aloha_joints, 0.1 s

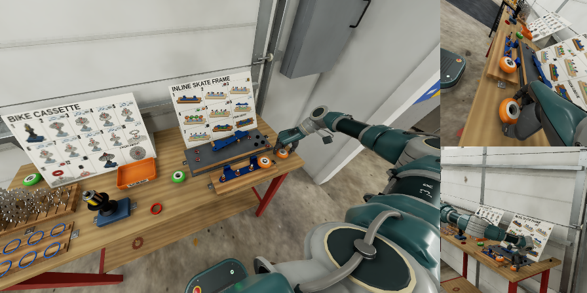R joints 60 83 -79 71 132 -69 -95, 429 -489 18, -1 0 -100, 37 93 0, 35, tips 15 12 124, 15 82 125, 6 44 73, -10 40 65, -21 39 59. Torso joints 697. Base. Head -23 48. Camera 125 -37 567, 62 -26 -74, -39 -92 0
[1.044, 1.453, -1.382, 1.244, 2.306, -1.212, -1.652, 0.37, 0.015, 0.012, 0.124, 0.015, 0.082, 0.125, 0.006, 0.044, 0.073, -0.010, 0.040, 0.065, -0.021, 0.039, 0.059, 0.697, 0.000, 0.000, 0.000, -0.396, 0.835]

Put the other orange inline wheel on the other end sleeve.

[1.044, 1.453, -1.382, 1.244, 2.306, -1.212, -1.652, 0.20, 0.016, 0.027, 0.123, 0.016, 0.067, 0.124, 0.006, 0.044, 0.071, -0.010, 0.040, 0.062, -0.021, 0.039, 0.057, 0.697, 0.000, 0.000, 0.000, -0.394, 0.835]
